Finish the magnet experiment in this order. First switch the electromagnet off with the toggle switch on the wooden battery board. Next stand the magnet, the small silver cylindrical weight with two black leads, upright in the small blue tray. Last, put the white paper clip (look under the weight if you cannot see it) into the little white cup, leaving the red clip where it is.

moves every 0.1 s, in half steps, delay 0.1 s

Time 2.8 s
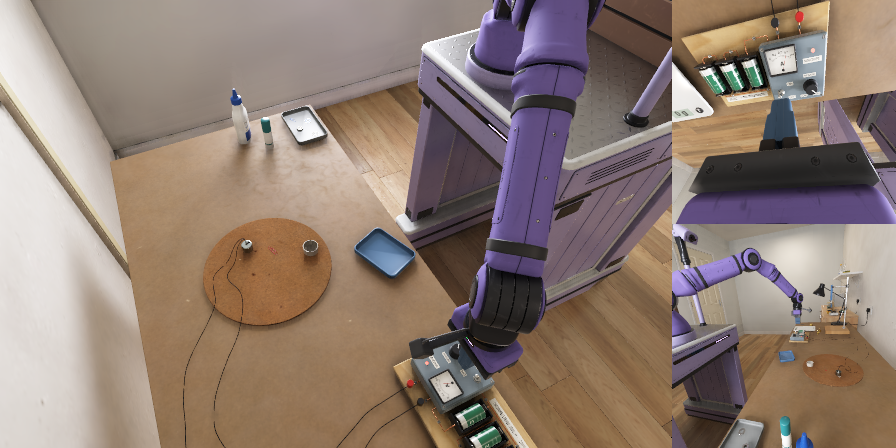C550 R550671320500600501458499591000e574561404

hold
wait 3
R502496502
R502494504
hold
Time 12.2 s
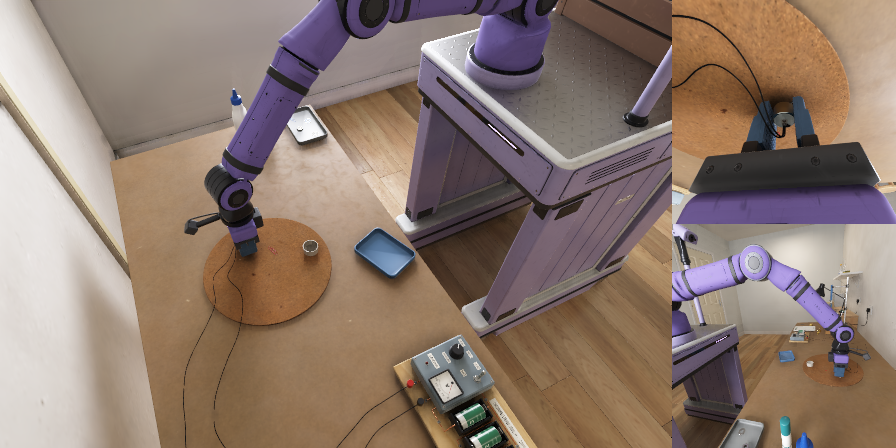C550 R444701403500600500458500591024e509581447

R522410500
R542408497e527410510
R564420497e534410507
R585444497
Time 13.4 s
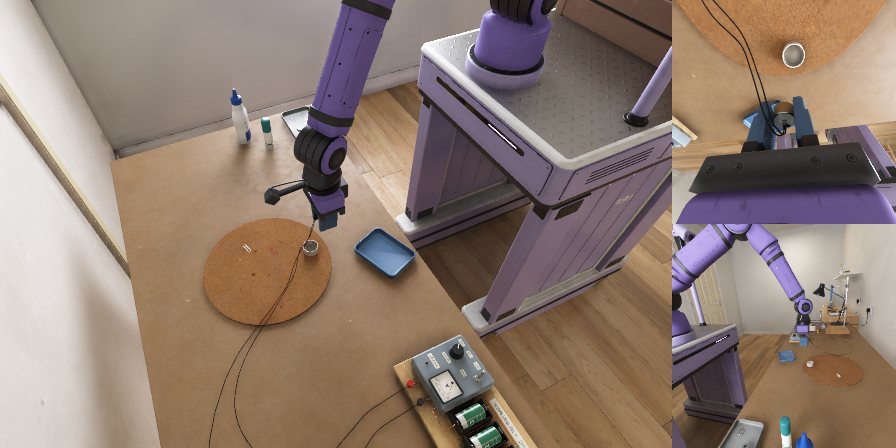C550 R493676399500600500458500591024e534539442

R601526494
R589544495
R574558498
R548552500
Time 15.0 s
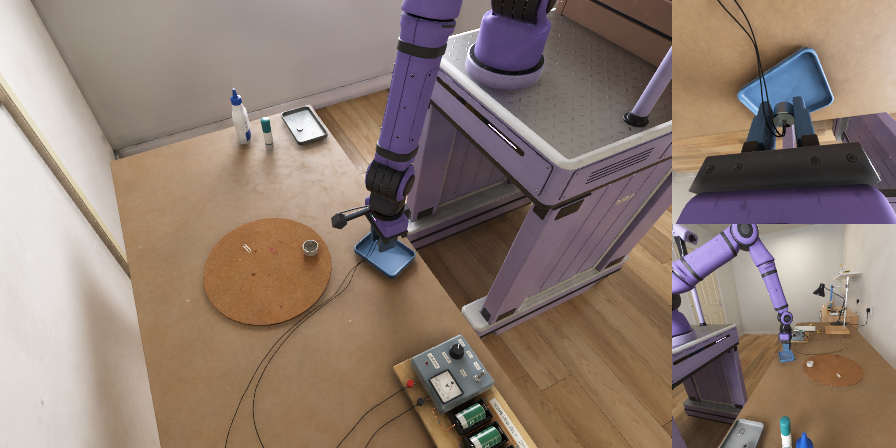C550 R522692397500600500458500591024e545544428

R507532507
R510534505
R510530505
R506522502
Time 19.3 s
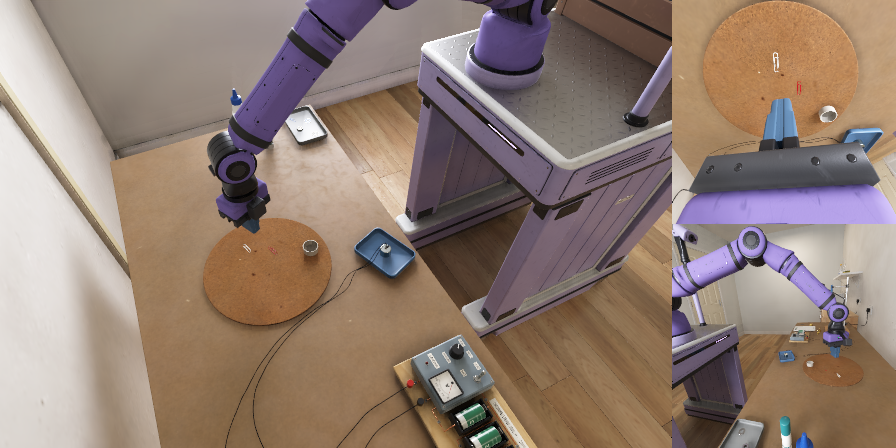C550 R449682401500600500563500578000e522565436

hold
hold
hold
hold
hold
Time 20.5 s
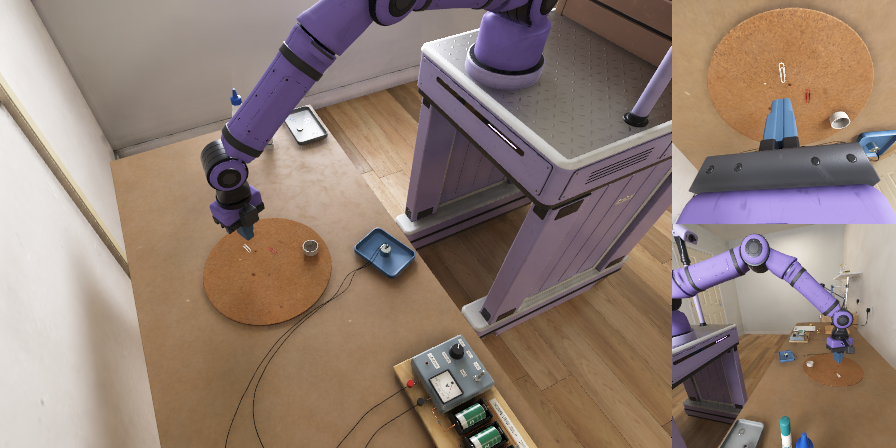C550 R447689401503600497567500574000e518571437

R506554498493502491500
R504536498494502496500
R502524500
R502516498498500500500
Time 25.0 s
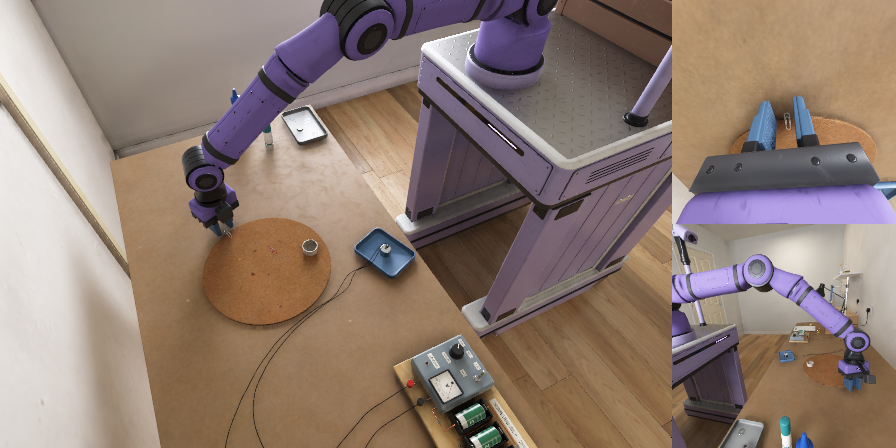C550 R426702419496600504568500574024e509590444

R502506500
hold
hold
hold
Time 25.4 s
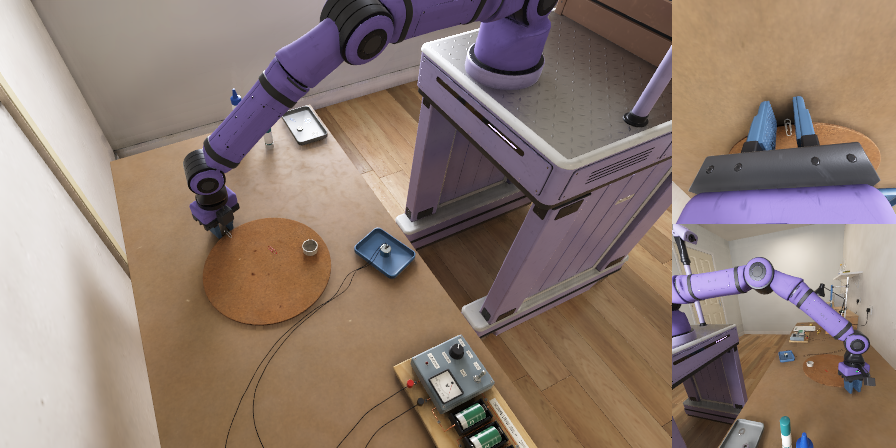C550 R426704419495600505568500574024e509592444

R502498500500500500497
hold
R502496500500500500497
R502496502
R502498502500500500497
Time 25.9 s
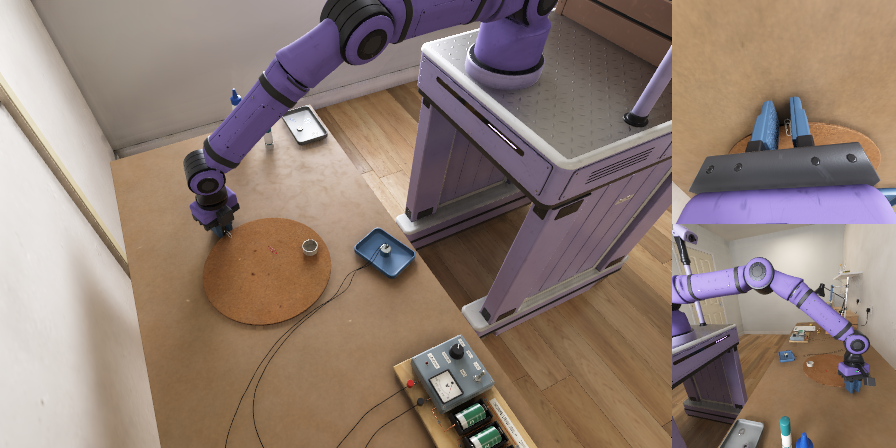C550 R426704419495600505568500574018e509592444

R502498500
R502498500500500500497
hold
R502496500500500500497
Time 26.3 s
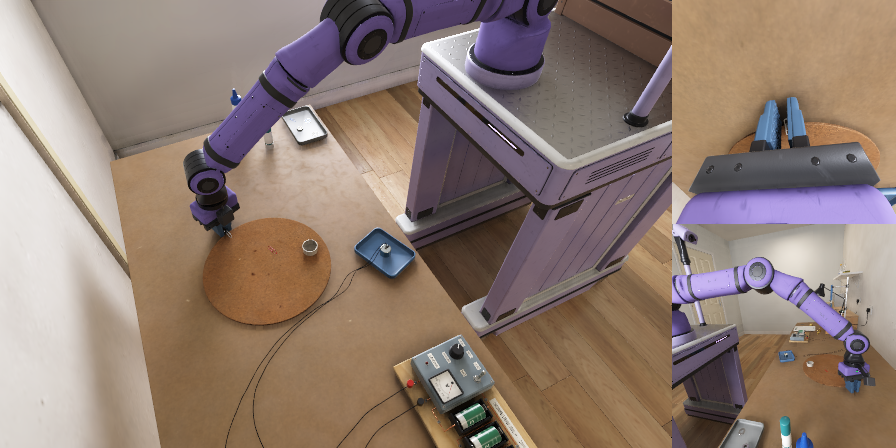C550 R426704419495600505568500574012e509592444

R502496500
R502498500500500500497
hold
hold
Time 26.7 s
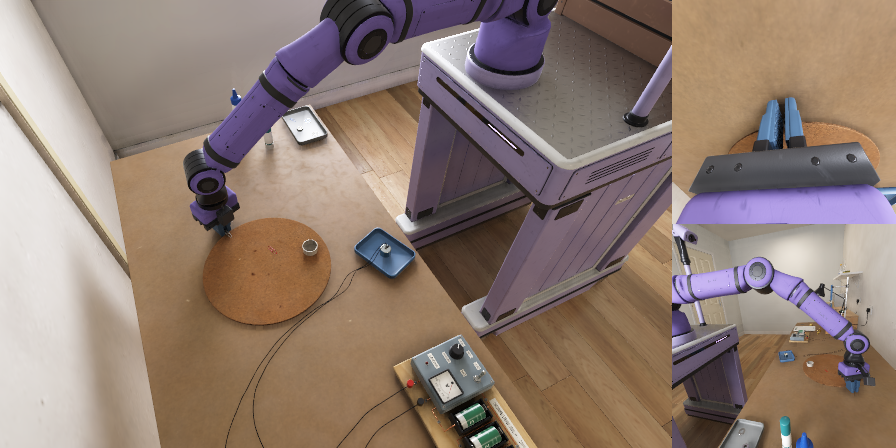C550 R427704419496600505568499574007e509592444

hold
R502480500
R506460500
R518442495
R535434491500500502500
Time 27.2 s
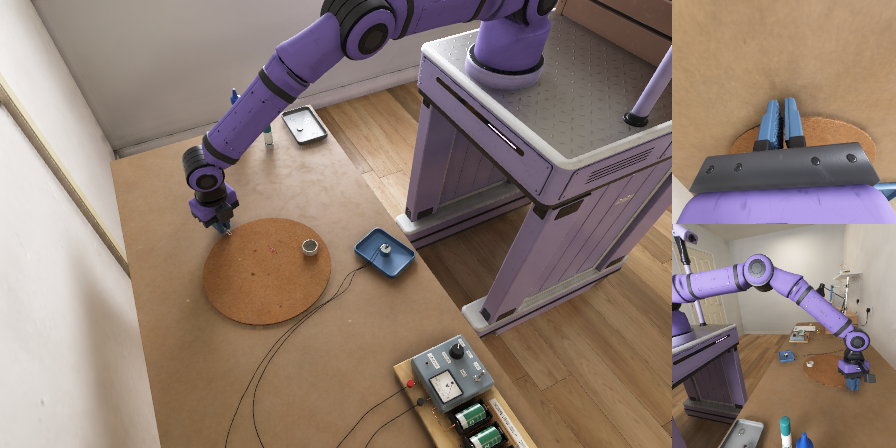C550 R427700419495600505568500574007e509588444

R559442485507500509500
R580460480515500517500
R594480476520500522500
R598490476522500524500
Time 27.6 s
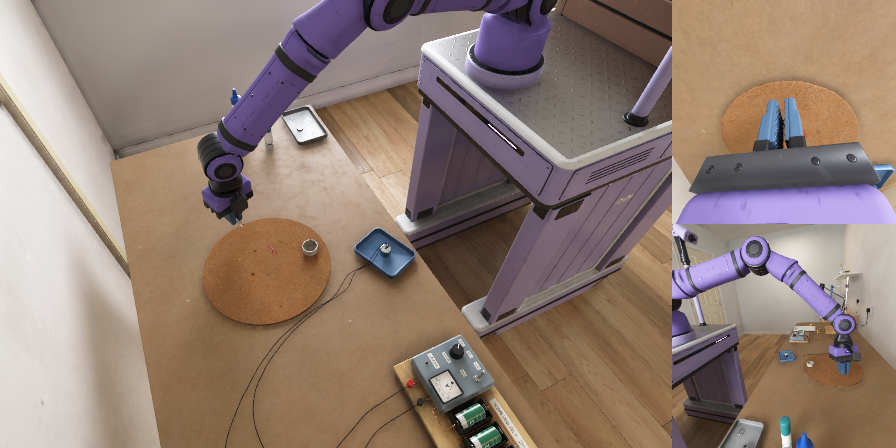C550 R439689415489599510568500574007e520571435

R598496474522500524500
R598496474522502524500
R598500474520502522500
R588504477515500517500
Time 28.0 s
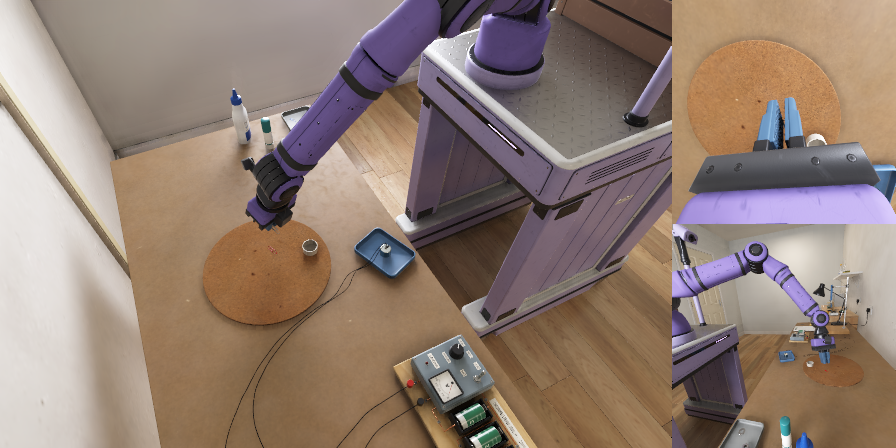C550 R460688409472592526568500574007e546566415

R572508484509500509500
R549508488
R524504496
R508500499
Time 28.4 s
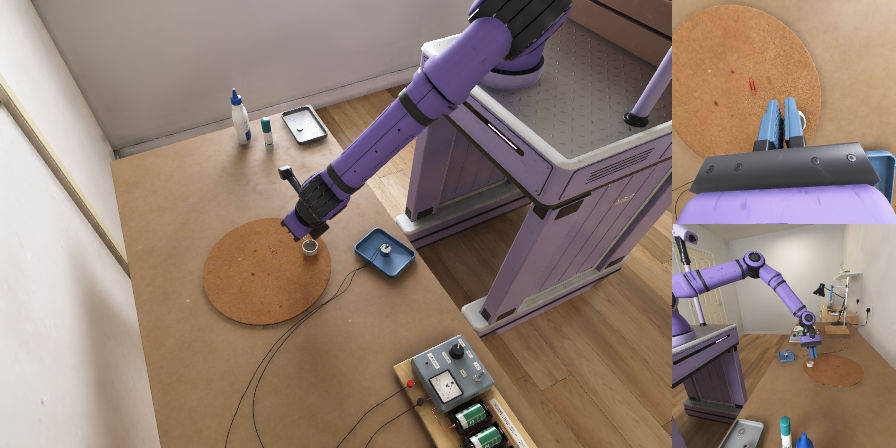C550 R475689405465588533568500573007e564569405

hold
hold
R502498502
hold
hold
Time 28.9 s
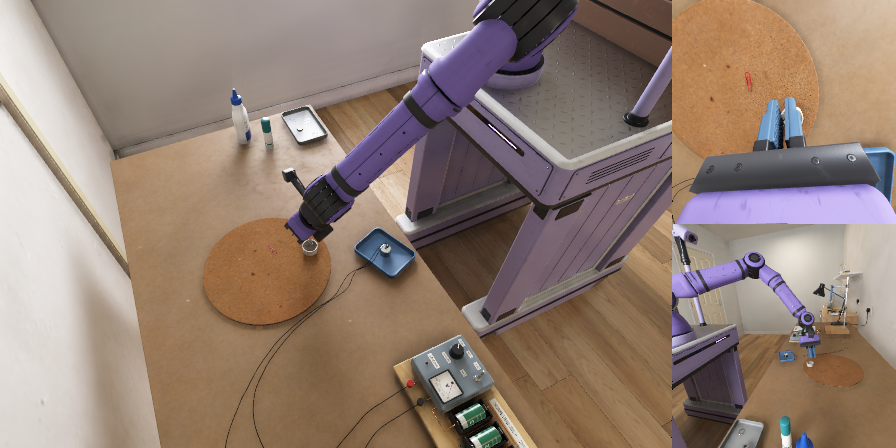C550 R476690405465588533568500573007e565569404

hold
R500498502
hold
R502498502
hold
R502502502
R503512506500498502500
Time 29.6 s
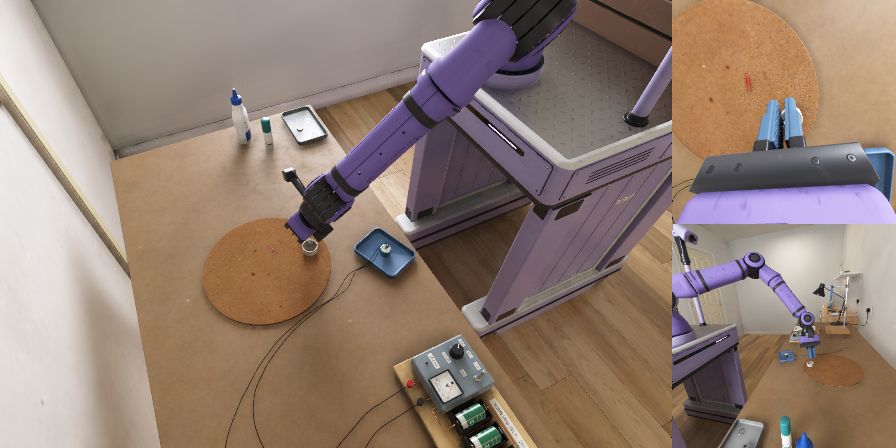C550 R476690405465588533568500573007e565569404

R503518508
R503518506
R502516504
R502514502
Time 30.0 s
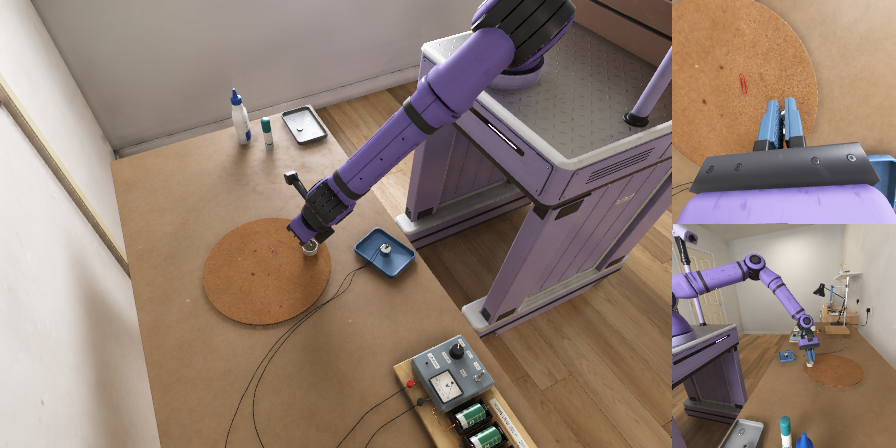C550 R476693406464587532567500574007e565572403

R502510500
hold
hold
hold
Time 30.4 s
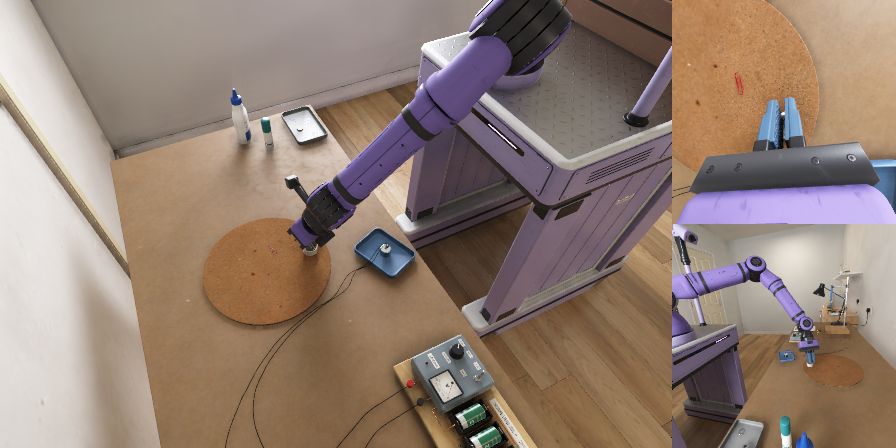C550 R477696406464588532567500574007e564574403

hold
R502498502500500500515
hold
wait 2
R500496502
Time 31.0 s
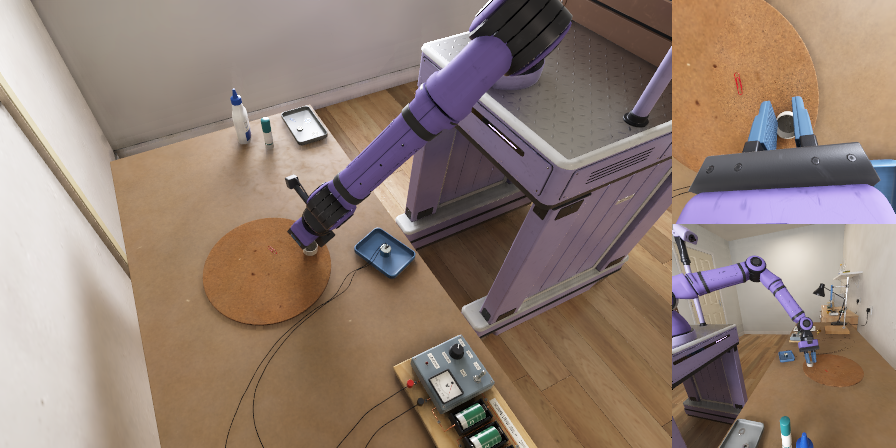C550 R477696406464588532567500574022e564574403

R500482502
R502468500500500500538
R502458500496500498500
R502454502493500493500
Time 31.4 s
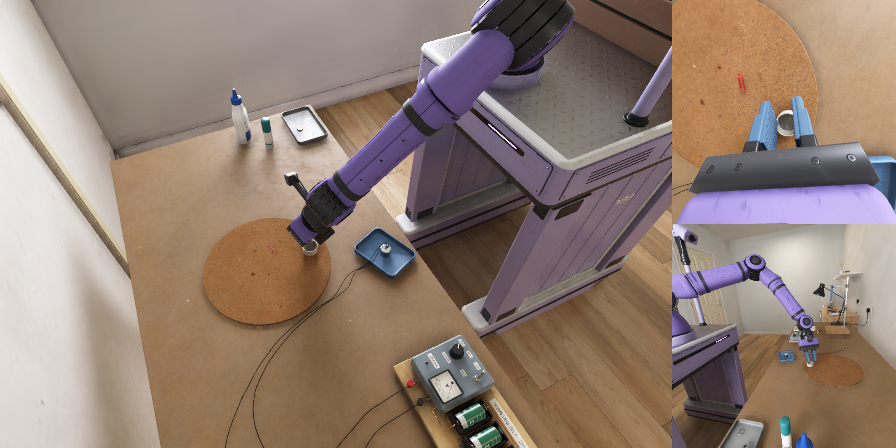C550 R477693406464588533567500574023e565571403

R502458502487500485500
R502462500482500478500
R502462500480500476500
R504462500480500476500
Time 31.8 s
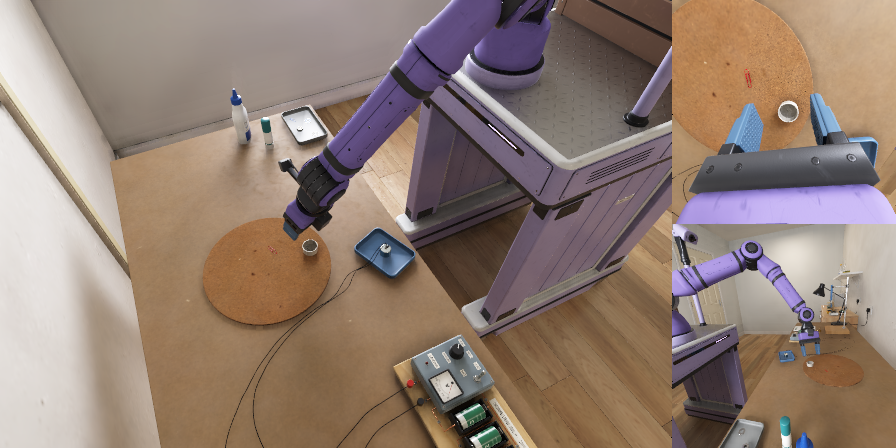C550 R477684406473593524567500574060e557557412

R504462500478500474500
R502462500478500474500
R502464500480500478500
R502468498483500483500
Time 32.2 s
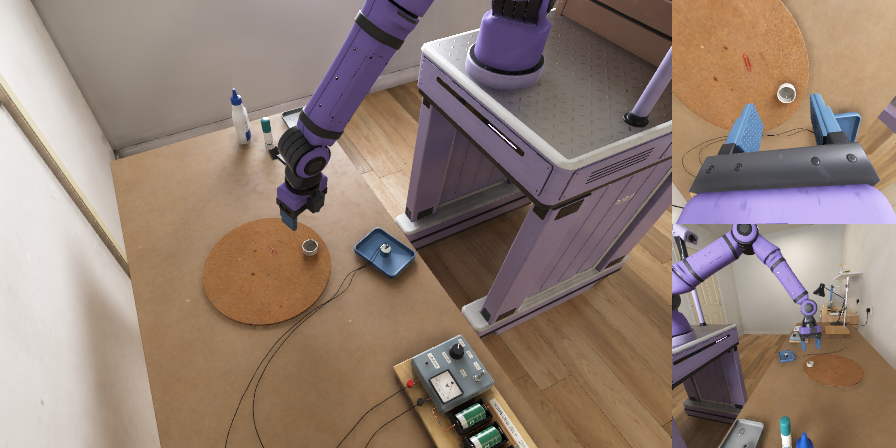C550 R478676405491599508567500574060e544545428

R502480500489500489500
R500492502496500496500
hold
hold
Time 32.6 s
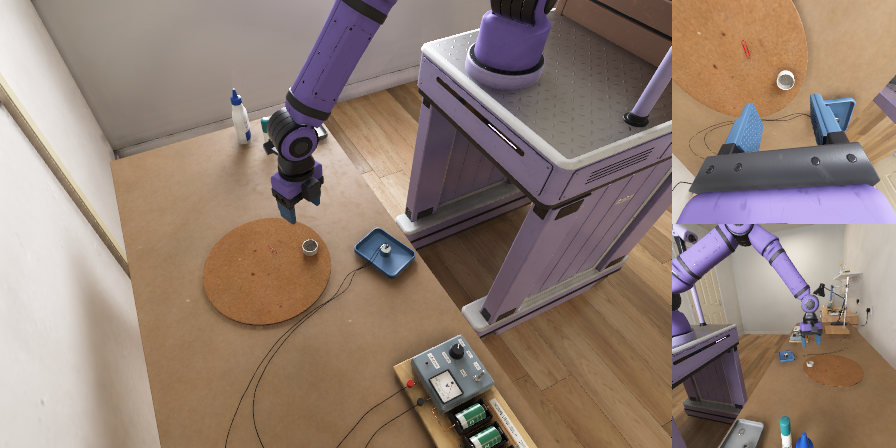C550 R478672405499600500567501574060e538541436

hold
hold
hold
hold
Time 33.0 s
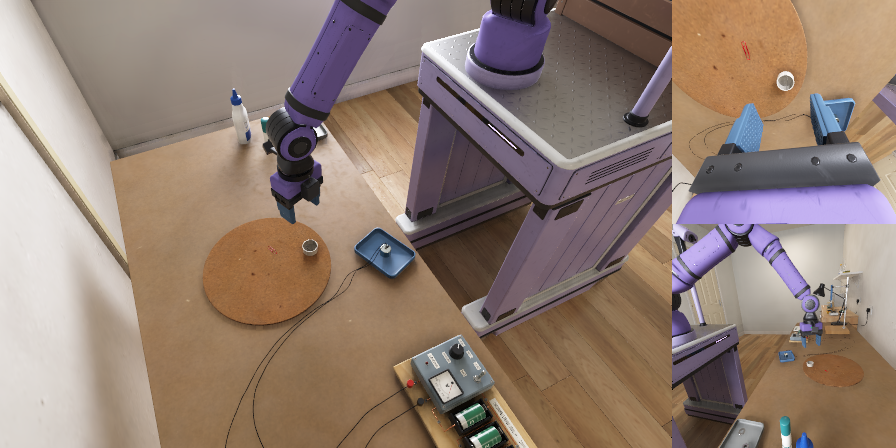C550 R477672405499600500567500574060e538541436

hold
hold
hold
hold
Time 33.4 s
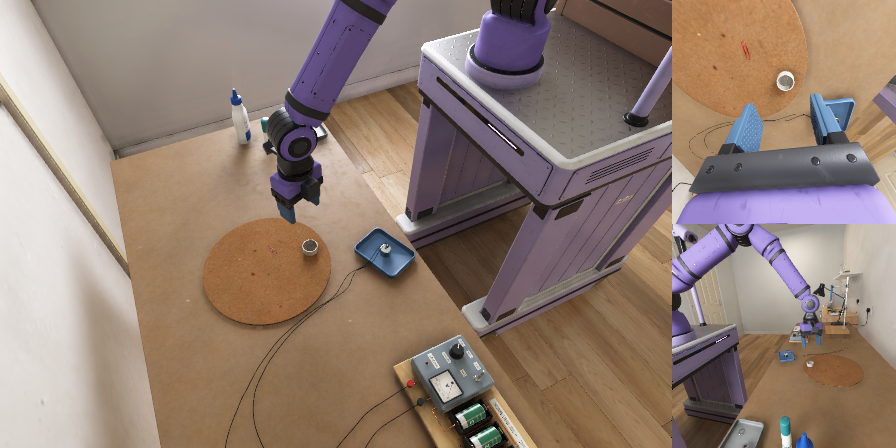C550 R478672405499600500568500574060e538541436

done
